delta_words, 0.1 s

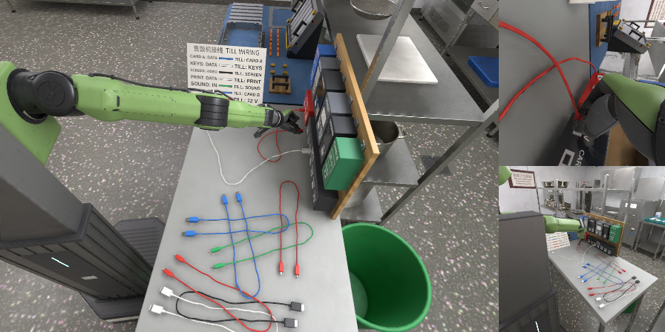R 222 751 771, 80 59 -12, 9 9 99, 2, tips 16 34 124, 16 58 126, 7 45 63, -10 44 55. Base. Camera 1628, 2 79 61, 100 -2 0

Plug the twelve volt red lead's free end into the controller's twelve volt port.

R right 5 down 1 near 1 tipaway 1 close 2t501510497i501490497m500500500r500500500 B500500500
